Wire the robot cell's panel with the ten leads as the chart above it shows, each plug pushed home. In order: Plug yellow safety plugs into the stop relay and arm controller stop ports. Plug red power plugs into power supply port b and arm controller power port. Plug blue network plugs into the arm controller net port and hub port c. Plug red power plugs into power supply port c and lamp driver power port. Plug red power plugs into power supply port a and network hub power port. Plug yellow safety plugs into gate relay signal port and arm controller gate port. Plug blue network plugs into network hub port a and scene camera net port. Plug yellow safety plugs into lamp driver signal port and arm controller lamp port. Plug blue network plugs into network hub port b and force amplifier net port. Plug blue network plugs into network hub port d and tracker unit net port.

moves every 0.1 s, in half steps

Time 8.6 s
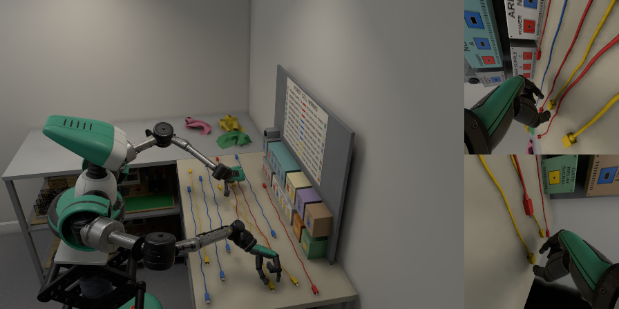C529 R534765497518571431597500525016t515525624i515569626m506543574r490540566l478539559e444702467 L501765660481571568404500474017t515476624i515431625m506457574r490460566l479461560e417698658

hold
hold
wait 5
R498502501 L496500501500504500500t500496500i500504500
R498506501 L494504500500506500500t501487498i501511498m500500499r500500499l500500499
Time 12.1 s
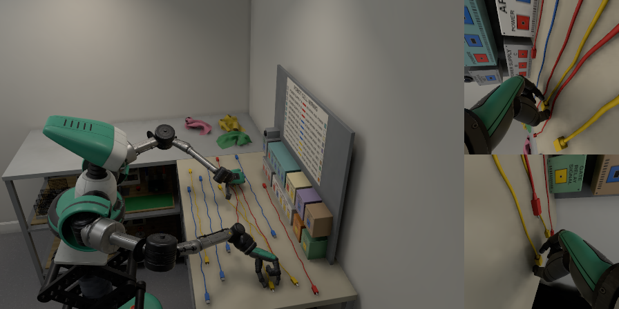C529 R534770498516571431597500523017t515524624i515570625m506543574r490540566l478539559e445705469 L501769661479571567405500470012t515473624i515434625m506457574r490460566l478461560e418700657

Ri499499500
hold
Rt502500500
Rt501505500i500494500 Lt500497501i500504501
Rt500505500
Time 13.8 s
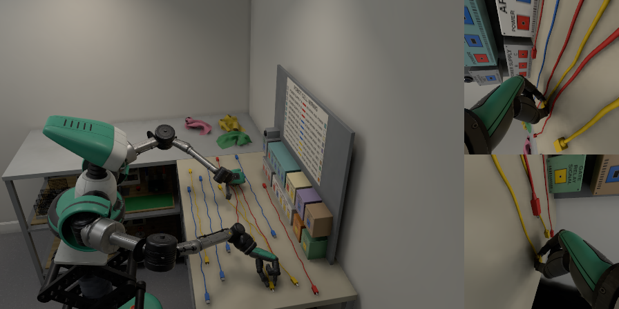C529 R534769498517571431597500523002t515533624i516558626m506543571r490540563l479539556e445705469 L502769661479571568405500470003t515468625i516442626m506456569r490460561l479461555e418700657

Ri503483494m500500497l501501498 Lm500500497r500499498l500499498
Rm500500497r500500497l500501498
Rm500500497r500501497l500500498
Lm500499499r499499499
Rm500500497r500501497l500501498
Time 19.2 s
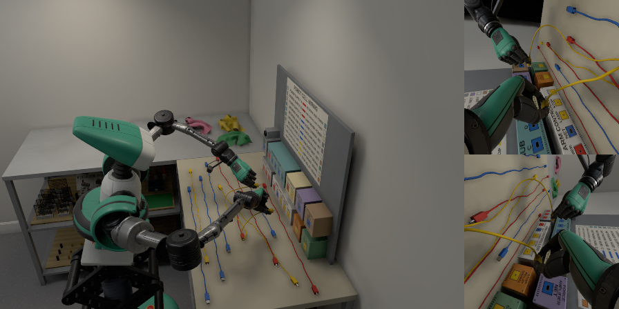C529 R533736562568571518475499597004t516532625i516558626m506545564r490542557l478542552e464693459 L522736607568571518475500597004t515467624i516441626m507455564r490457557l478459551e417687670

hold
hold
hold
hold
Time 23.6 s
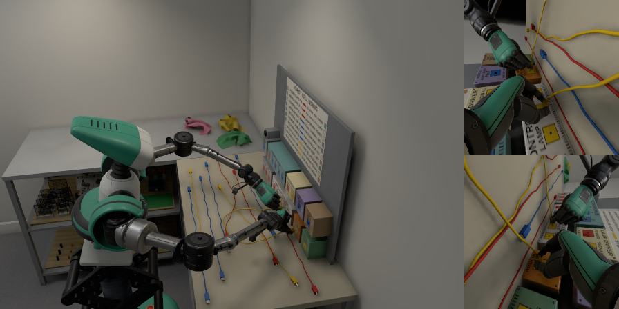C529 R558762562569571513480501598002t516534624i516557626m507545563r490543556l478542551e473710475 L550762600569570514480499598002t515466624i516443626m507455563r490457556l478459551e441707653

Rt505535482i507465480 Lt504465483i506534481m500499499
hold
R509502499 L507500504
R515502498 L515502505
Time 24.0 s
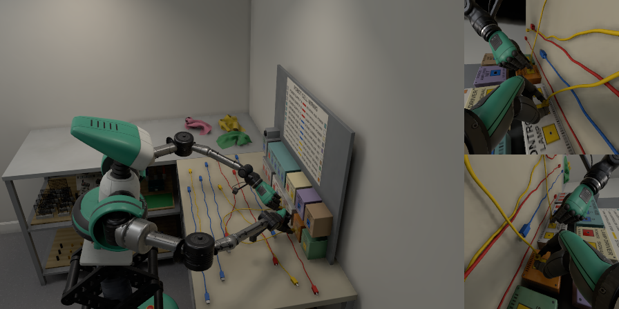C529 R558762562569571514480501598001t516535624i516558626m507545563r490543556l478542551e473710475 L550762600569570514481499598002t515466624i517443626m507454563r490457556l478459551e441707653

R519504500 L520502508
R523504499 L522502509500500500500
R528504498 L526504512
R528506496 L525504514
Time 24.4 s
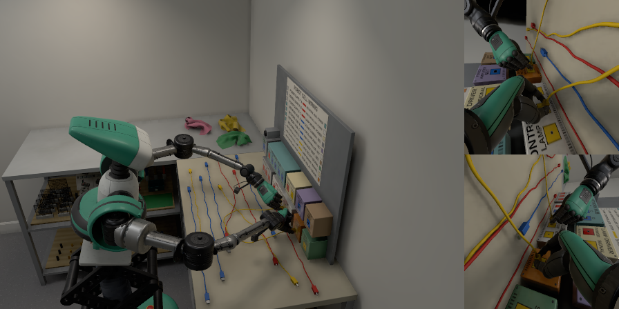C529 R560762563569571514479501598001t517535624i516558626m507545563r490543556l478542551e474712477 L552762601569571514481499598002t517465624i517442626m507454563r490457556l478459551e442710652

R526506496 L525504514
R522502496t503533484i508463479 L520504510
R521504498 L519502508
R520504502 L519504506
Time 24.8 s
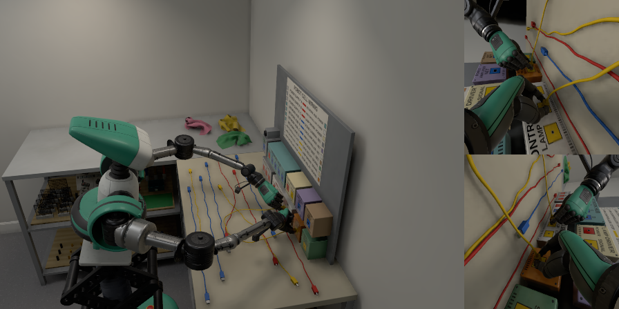C529 R560762563568572514479501598001t518535624i516558626m507545562r490543556l478542551e474712478 L553762601569571514481499598002t517465624i517442626m507454563r490457556l478459551e443710651

R521506500 L519506508
R521508498 L518508510
hold
R521506498
L519506512
hold
R521506498501502498500
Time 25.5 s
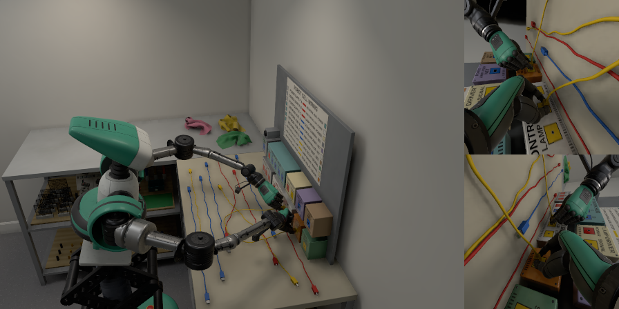C529 R560762563569571514479501598001t518535624i516558626m507545562r490543556l478542551e474712478 L553762601569571514481499598002t517465624i517442626m507454563r490457556l478459551e443711651

hold
hold
R511502499 L511504505
R503500499e499486489 L501502503e493484508
R496500499e497484489 L496500501e495482511
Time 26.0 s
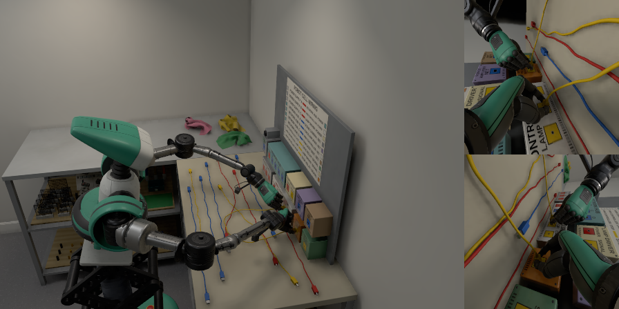C529 R560762563569571514480501598001t517535624i516558626m507545562r490543556l478542551e474711477 L553762600569571514481499598002t516465624i517442626m507454563r490457556l478459551e442709652

R492500500 L492500500e493488508
R492498500 L492498500e496494505
Rt503531486i507466482 Le497498503
Rt504532484i507464480
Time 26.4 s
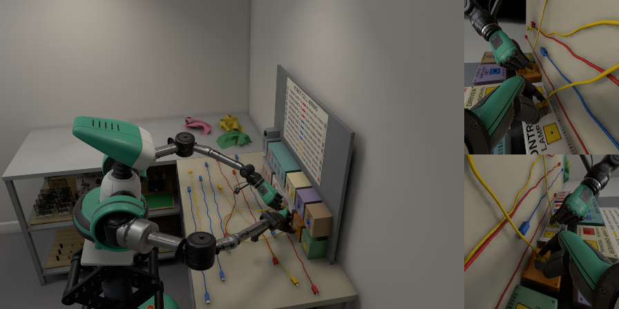C529 R560762563569571514480501598002t516535624i516558626m507545562r490543556l478542551e474710476 L552762601569570514480499598002t515465624i516442626m507454563r490457556l478459551e442708653

Rt505534483i508463479
Rt504526489i506471486 Lt504474489i505528487
R499498502t501509497i501490496 L500498500t501491498i501510497
R504498501t500499500i500501500 L504498501t500501500i500499500
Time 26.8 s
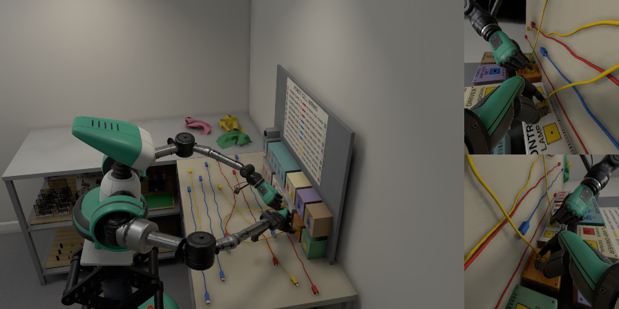C529 R560762563569571513480501598003t516534624i516559626m507545562r490543556l478542551e474710476 L552762601569571514481499598003t515466624i516441626m507454562r490457556l478459551e442708653

Rt500499500i500501500 L504498501t500501500
Rt500498500i500501500 Lt500501500i500499500
R494498500t500498500i500502500 L494498498t500502500i500499500
R480492496t499495500i499506499m500500502r500499501l500499501 L480492496t500505499i499494499m500500502r500501501l500501501
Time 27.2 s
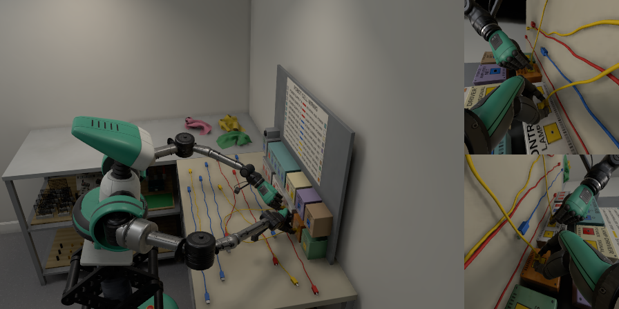C529 R559762563569571514480501598008t516531624i515562626m507545563r490543556l478541551e473709475 L551762600569571514481499598008t515469624i516438626m507454563r490458556l478459551e441707653

R463480491500504500500t499490500i499511499r500500503 L464480495t500510500i499489499m500503504r500501504l501502503e483464522
R449466482500508500500t499492500i499508499m500499507r500499504l501498505 L451468495500496500500t500507500i499491499m500501504l501502505
R437460472500514500500t500496500i500504500m500499504r500497504l501499504 L441462501500492500500i500496500m499501507r500501507
R435458461500520500500m500499507r500498506l501498504 L437462508500488500500m499500506
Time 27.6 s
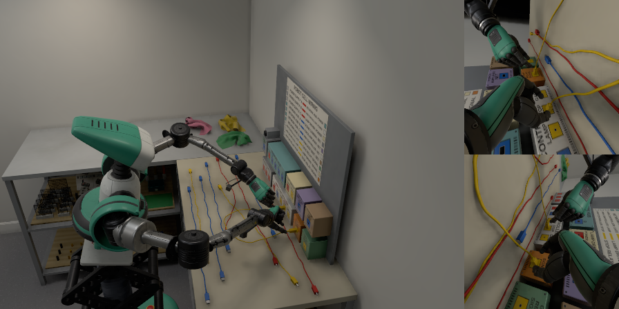C529 R549755558571570508488501599019t515523624i515570626m507544568r490541561l478540555e470701468 L542756601569570517477499597018t515476624i515430625m506456569r490459562l479461556e437698658

R445464456499528502500t500501500m500500505l501500504 L443466516500484500500i500501500m500500506r500501505l500500502
R460470452501534503500m500500505r500500504 L453472523497480501500m500501503e461476530
R476476449501538503500l500500502 L465478531497478501500m500500502l500500502e465506533
R487478446500538500500l500500501 L472482537499476502500m500500502e468510530
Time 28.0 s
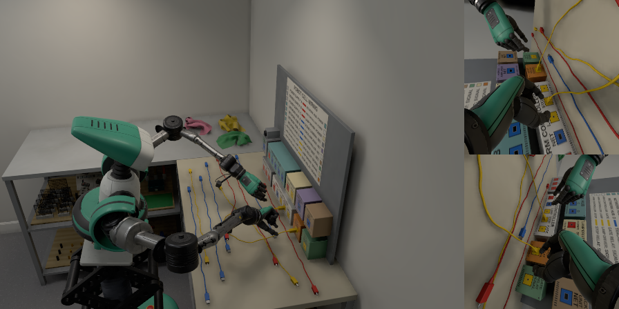C529 R541749547570571492512500599017t515524624i515570626m507543573r490540565l479539559e463695458 L532750607566570526463500593017t515476624i515430625m506457573r490460566l478461558e429691664

R494482444500540500500r500500501l500500501 L477482541500476500500l500500502e470502524
R499486441500540500500 L481484542500478500500e473504521
R506488441500538500500 L486486546500478500500e473506521
R509490442499538502500 L487492548500478500500e479502514
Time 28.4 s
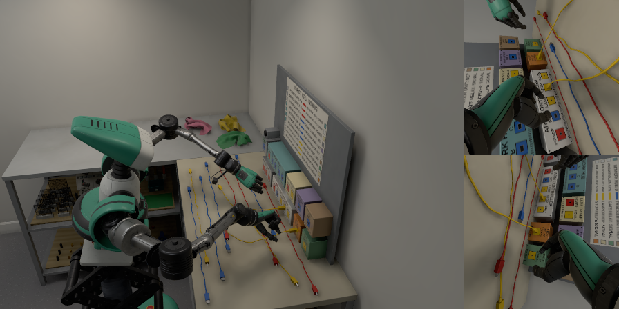C529 R541746534565571473538500592017t515524624i515570626m507543574r490540566l479539560e459696453 L528747616561570536449500586017t515476624i515430625m507457574r490460566l478461559e423692669

R514496441499540502500 L491496550500478500500e481506513
R520494443498538499500 L495492551500476500500
R522500442498538499500 L495498551502476501500
R526500443500538500500e506494508 L499500550502478501500
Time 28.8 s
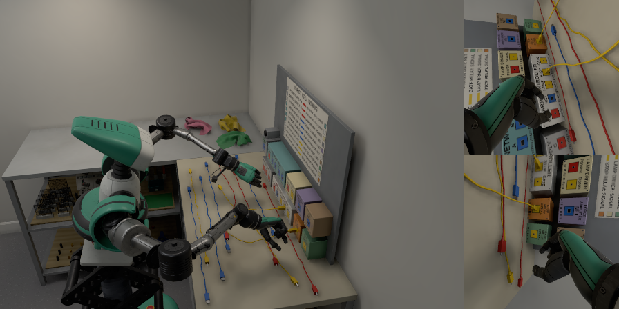C529 R545746521555571456562500578017t515524624i515570626m507543574r490540566l479539560e459696452 L527747627554570546435500576017t515476624i515430625m507457574r490460566l478461559e419693671

R527504446500538500500 L501504551500478500500
R529506446498538499500 L505506552500478500500
R533510447498538499500 L506510550500478500500
R537512449500538500500 L508512549500478500500
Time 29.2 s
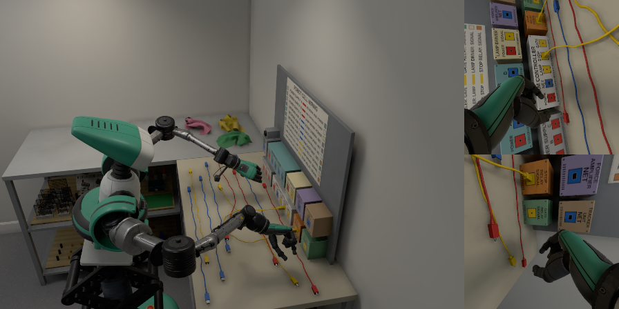C529 R552748509541571443581500558017t515524624i515570626m507543574r490540566l479539560e461696455 L527748638546571554424500565017t515476624i515430625m507457574r490460566l478461559e417695672

R539518449500538500500 L511516547500476500500
R540522452500538500500 L514520548500478500500e513504493
R546528453500538500500 L519528548500478500500
R551536457498534499500 L519534546500480500500
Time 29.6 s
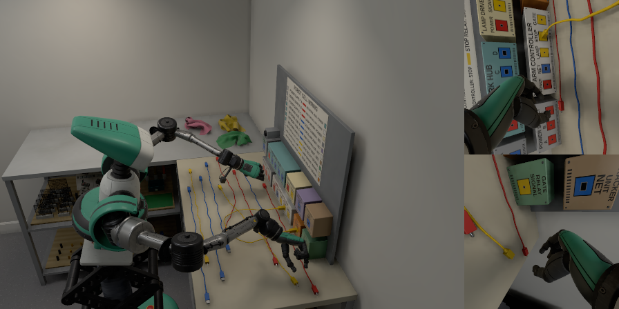C529 R560753499524571434594500534017t515524624i515570626m507543574r490540566l479539560e466698462 L530753648537571561414500552017t515476624i515430625m507457574r490460566l478461559e420697671

R553546464498526499500 L524542539500484500500
R552548474501518498500e529524549 L526546531500490500500
R545546483501510498500e522520543 L522542524
R537538488 L516536517500498500500
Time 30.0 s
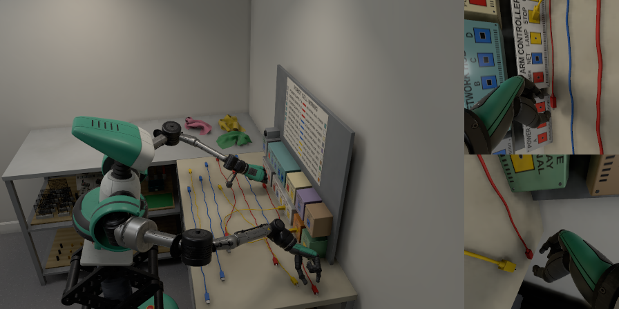C529 R570762493515571431598500522017t515524624i515570626m507543574r490540566l479539560e472702472 L535763654532571563411500546017t515476624i515430625m507457574r490460566l478461559e424701669

R523524494 L510522509
R511512497 L505510504
hold
hold
hold
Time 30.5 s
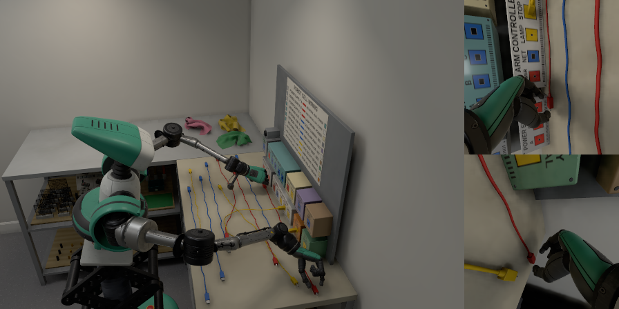C529 R572765493516571431597500523017t515524624i515570626m507543574r490540566l479539560e473705475 L536765655532571563411500546017t515476624i515430625m507457574r490460566l478461559e425702668

R499502502 L501502503
R501504503 L505504506501502498500
R501508504 L509510511501504498500
R501510504 L512514516
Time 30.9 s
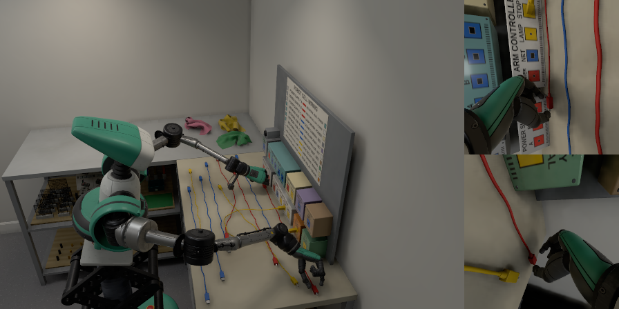C529 R573766494516571431597500523017t515524624i515570626m507543574r490540566l479539560e474705475 L537766657534571562412501547017t515476624i515430625m507457574r490460566l478461559e426703668

R501508503 L509518511500498500500
L503518503500492500500
R500500500 L499510496500480500500e519502485
L497504491500470500500e525500479
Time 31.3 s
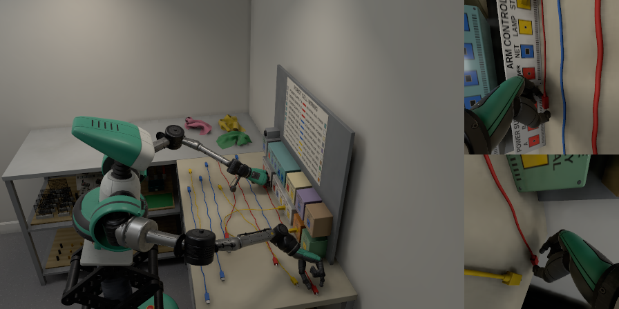C529 R573767494516571431597500523017t515524624i515570626m507543574r490540566l479539560e474706476 L538769658529571564409500541017t515476624i515430625m507457574r490460566l478461559e428705667

L497500491500464500500e531502474
L495500490500462500500e532506472
L497500491500462500500e535504467
L497500491500462500500
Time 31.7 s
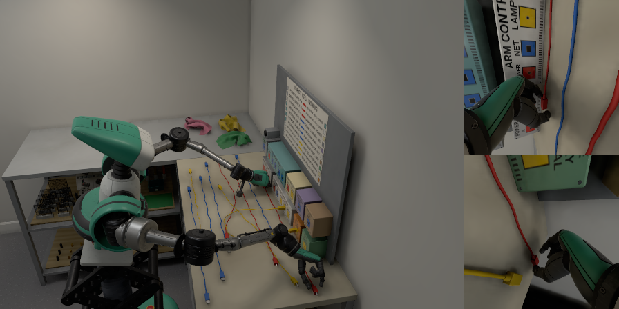C529 R573767494516571431597500523017t515524624i515570626m507543574r490540566l479539560e474706476 L537770656512571570401501516017t515476624i515430625m507457574r490460566l478461559e435705661

L497500491502462501500
L497500491502464501500
R500504500 L496500492500470500500
R500508500 L497502495500476500500
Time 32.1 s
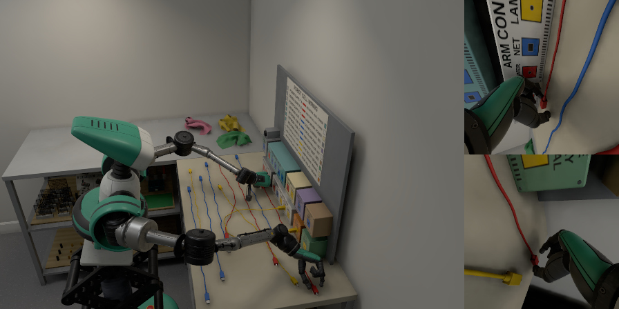C529 R573767494516571431597500523017t515524624i515570626m507543574r490540566l479539560e474706476 L536770655494571571400501491017t515476624i515430625m507457574r490460566l478461559e441707653

R499514502 L499504497500486500500
R499516502 L499506497
R500514500 L498508499
Lt502500501
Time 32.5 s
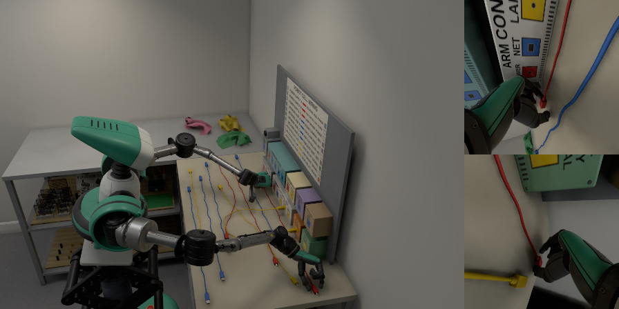C529 R573770494517571431597499523017t514524624i515570626m507543574r490540566l479539560e474707477 L535770654490571570401501484017t513475624i514430625m507457575r490460566l478461559e443708651

R501508498
Lt503501501i501502500
Rt502500501
Ri501499500 Lt504501501i501503500
L501506503499500502500t504502501
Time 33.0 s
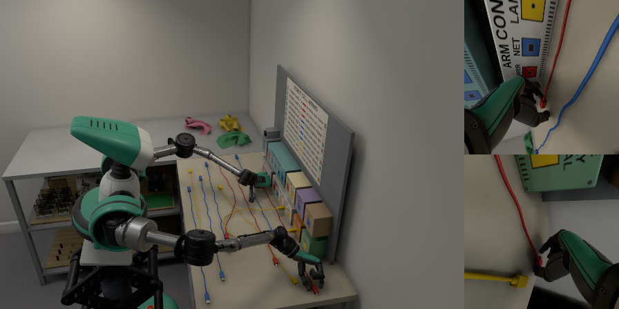C529 R573770494517570431597499523017t514525625i515570626m507543574r490540566l479539560e474707477 L535770654489570570401501484016t513475625i515430626m507457575r490460566l478461559e443708651

R499504496 L503504503499494502500
R499500496499498502500t503499500i501499499 L505500504499488502500t505502500
Rt503499500 L504500501500490500500
Rt503499500
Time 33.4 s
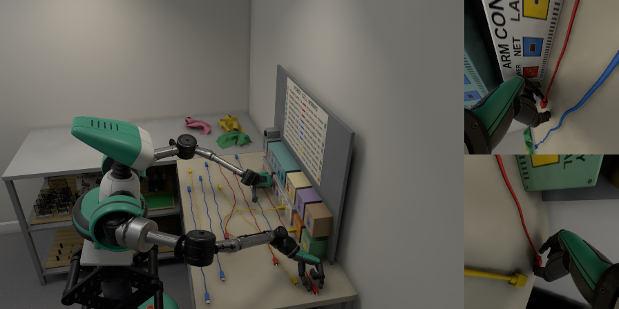C529 R573770494517570431597500524017t515524624i516569625m507543574r490540566l479539560e474707476 L536769654485570569402501478017t515476625i515432626m507457575r490460566l478461559e444709649

hold
Li500499500
Ri499500501
hold
Rt501502500 Lt502497500i500503500
Rt500505500i500495500 Lt501494500i500505500
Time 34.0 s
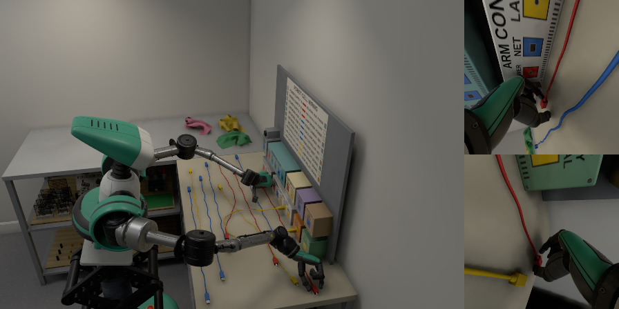C529 R573770494517570431597500523016t515525624i515569626m507543574r490540566l479539560e474707476 L536769654485570569402501478017t515476625i516432626m507457575r490460566l478461559e445709648

Ri500494500 Lt500494500
Rt500505500i500494500 Lt500494500i500506500
R500500500t501505500i501493500 Lt500494500i500506500
Ri501493500 Li500506500
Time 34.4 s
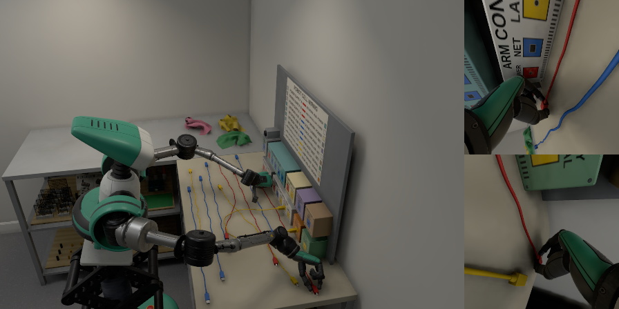C529 R573770494517570431597500523007t515531624i515563626m507543574r490540566l479539560e474707476 L536769654485570569402501478006t514469625i515438626m507457575r490460566l478461559e445709648

Rt500505500i501492500 Lt501494500i501507500
Rt500505500i501492499 Lt501494500i501507500
Rt500501500i501495499 Lt501497499i501505499
Rt501506498i502491497r500500499l500500499 Lt501492497i502510496m500500498r500500499l501500499
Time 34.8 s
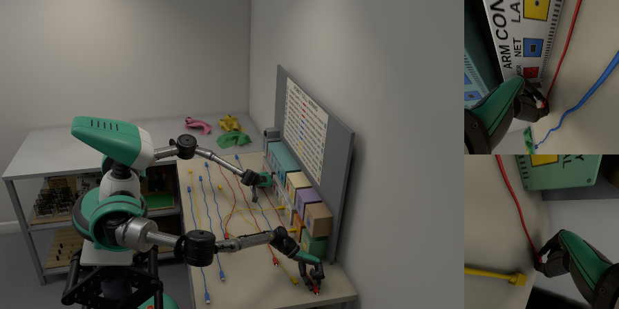C529 R573770494517570431597500524004t515532625i515559627m507543574r490540566l479539560e474707476 L536769654485570569402501478003t515467625i515440627m506457575r490460566l478461559e445709648

Rt501512496i502486495m500500497r500500497l501500497 Lt502487495i503515494m500500497r500500497l501500497
Rt502516495i503484494 Lt502484495i503516494m500500497
Rm500500497r500500497 Lm500500497r500500497
Rt502516495i503484494m500500497r500500497l501500498 Lm500500497r500500497l501499498
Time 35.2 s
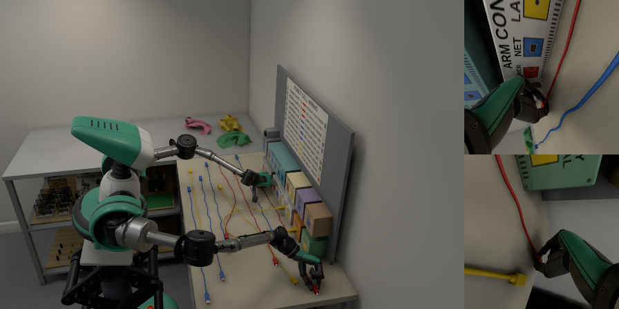C529 R573769494517570431597500523002t515533625i516558626m507544571r490540563l479539557e474707476 L536769654485570569402501478002t515466624i516441626m507457571r491460563l479461556e445709648

Rm500500497l500500498 Li502516494m500500497l501499498
Rm500500497r500500497l500500498 Lm500500497r500500497l500499498
Rt502515495m500500497r500500497l500500498
Lt501487496i502514495m500500497r499500497l500500498
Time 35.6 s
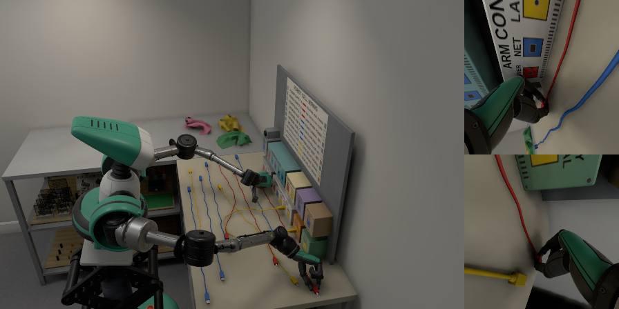C529 R573769494517570431597500523002t515534624i516558626m507544567r490540559l479539554e474707476 L536769654485570569402501478002t515466624i516441626m507456568r491460560l479460554e445709648

Rm500500497r500501497l500501498 Lt502485495i503516494m500500497
Lm500500497r500499498l500499498
Lm500500497
Rt502516495i503483494m500501498r500501499l500501499 Lm500499498r500499499l500499499
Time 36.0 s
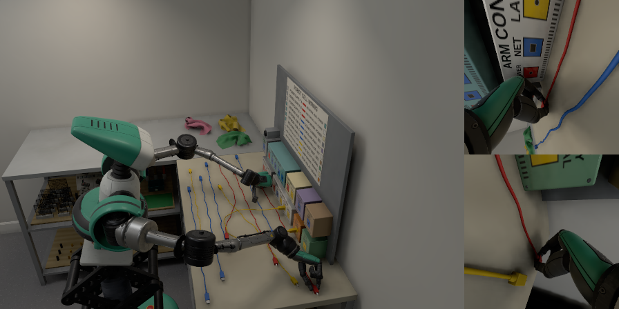C529 R573769494517570431597500523002t515534624i516558626m507544564r490541557l479540552e474707476 L536769654485570569402501478002t515466624i516441626m507456564r490459557l479459552e445709648

R497498501500498500500 L500498500t502484495i503517494r499499499l500499499
R493490502500496500500 L496492499499504502500m500499499
R484470504502488501500t502517494i502482493r499501499l500501499 L492476493500512500500r500499499
R474448504500480500500t502514495i501485494 L485456489500522500500t501488497i501512496r500498499e471468539
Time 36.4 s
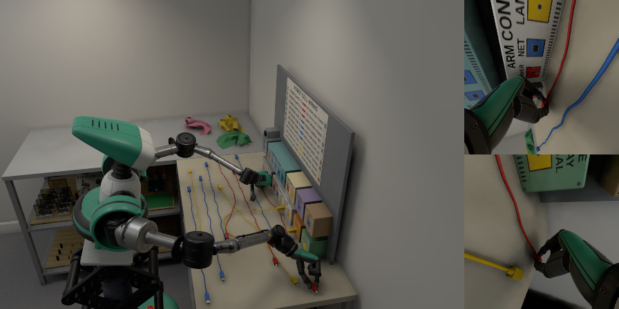C529 R571766494521571432596500529003t515534624i517558626m507545563r490542556l478542551e472705472 L535767653489570570401501484003t515466624i517442626m507455563r490458556l478458551e443707651

R462430509500472500500t503513496i501486495r500501499 L476440484500530500500t501492498i500508497e459460550
R456424514500466500500t503514496i502485495r500501500 L472434483500534500500i500509497r500499500e452458552
R457428516500464500500t503517494i503484494 L474436482500536500500t502489496i501511496
R458434521500464500500i503483493e456472445 L477442480500538500500t502488496i502512496
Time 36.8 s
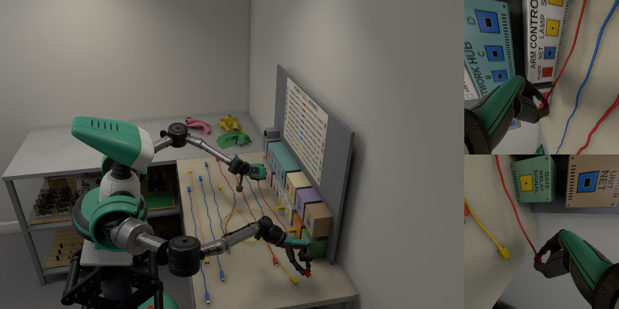C529 R563751498537570439586499551003t516534624i517558626m507545563r490543556l478542551e464699459 L530754650507570571400501509003t515466625i516441626m507455563r490457556l478458551e434699661

R459440525499464502500t502517494e460476454 L477446478500538500500t502486495i502514495
R460444529499462502500e460480459 L476448476500538500500t502485495i503515494
R458448533502462501500 L477448474500538500500t502483495i503517494
R459452538502464501500 L477452472500538500500
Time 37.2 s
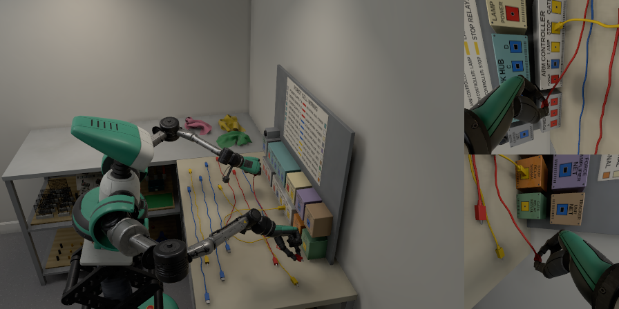C529 R554740504552570451569499572003t516534624i518558626m507545563r490543556l478542551e456695450 L526743644526570567407501536003t515466624i516442626m507455563r490457556l478458551e424695669

R460456542499464502500 L478454468499538502500
R461460546499462502500 L481456465499538502500t502485495i502515494
R462464549500462500500 L482458463500538500500t502484494i502517493
R461468551502464501500 L481464459500538500500
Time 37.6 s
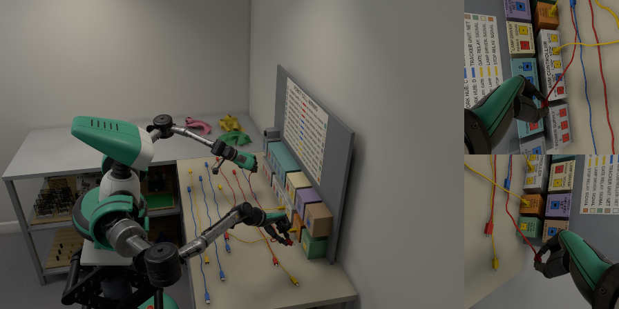C529 R547732515563570466547500588003t516534624i518558626m507545563r490543556l478542551e451694445 L523734636543570557420500560003t515466624i516442626m507455563r490457556l478458551e416693673

R462474555500464500500 L483466455500538500500t502485495i503515495
R465478558500462500500t503515495i501484494 L485472454500538500500t502484495i503516494
R467484561500462500500t503513496i501486495 L486478452499540502500
R468490561502464501500t503515495i501484494e502488507 L488482450499540502500t502483495e489488501
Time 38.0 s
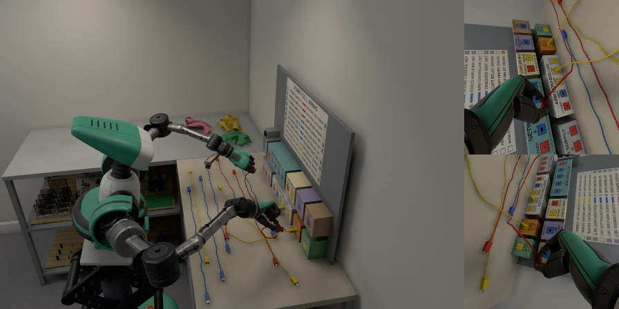C529 R539728528569570484523500597003t517534624i517558626m507545563r490543556l478542551e451693445 L520729626557570543440500580003t515466624i516442626m507455563r490457556l478458551e412692675

R470494564501464503500t502514495i501486495e508490509 L491488447500538500500
R472496565499462502500t501512496i501487496e513494512 L494492446500538500500
R474502565500462500500t501514496i502486496e518500516 L496500446499538502500t502486495i502514495
R477508566500464500500t501515495i502484494e523500522 L500506446499536502500t502488496i502513496
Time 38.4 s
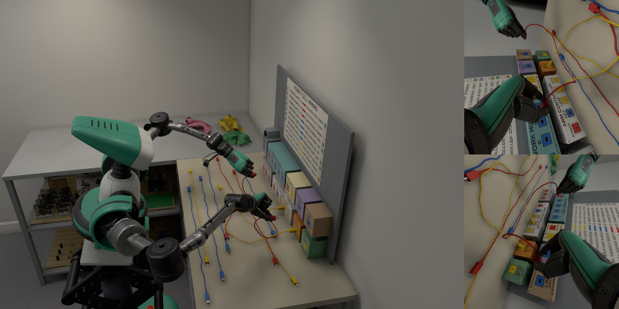C529 R533728542571570502496501600003t517534624i516558626m507545563r490543556l478542551e453692447 L519728614566570526464499593003t515466625i516442626m507455563r490457556l478458551e412690674

R483520570502470501500t501517494i503482493e529502528 L506518445500532500500t502486495i502515495
R488526572502476501500e535500536 L512526447500526500500t502487496i502513495
R496530568500484500500t501512497i502487496 L516530455498518499500t502489497i501512496
R499530558500492500500t500508498i501492497 L516530463t502492498i501508497
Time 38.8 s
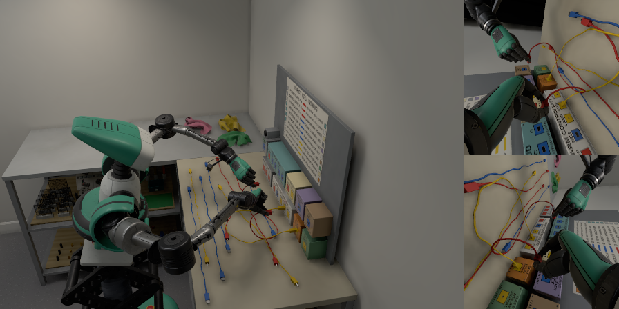C529 R531733557569571513481500598003t517534624i516558626m507545563r490543556l478542551e460692454 L522733603570570515480500598003t515466625i516442626m507455563r490457556l478458551e418692671

R498522539500496500500t500509497i501491497 L511522476500504500500m500500501
R499510518t500509497m500500501l501500501 L506512487l500501501
R498502506r500500501 Lr500500501
hold
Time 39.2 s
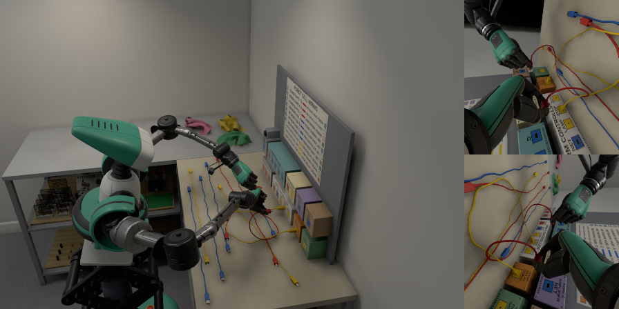C529 R531736561569571514480500598003t516533624i516559626m507545564r490543557l478542552e463692458 L524736600570570514481499598003t515467625i516441626m507455564r490457557l478459552e421693670

hold
L500500500
hold
B500505500
B500515500
B501526500
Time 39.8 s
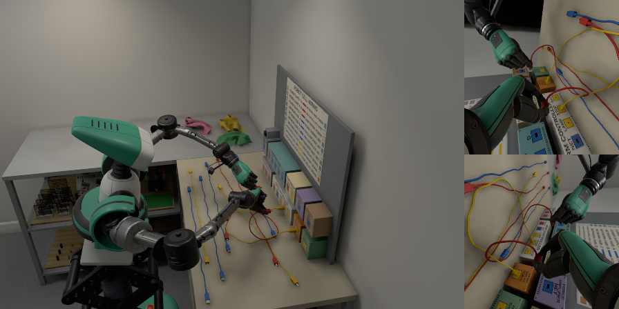C529 R531736562569571514480500598003t516533624i516559626m507545564r490543557l479542552e462692461 L523736602570570514481499598003t515467625i516441626m507455564r490457557l478459552e421693672

B501535500
B500544500
B500552499
B501558499
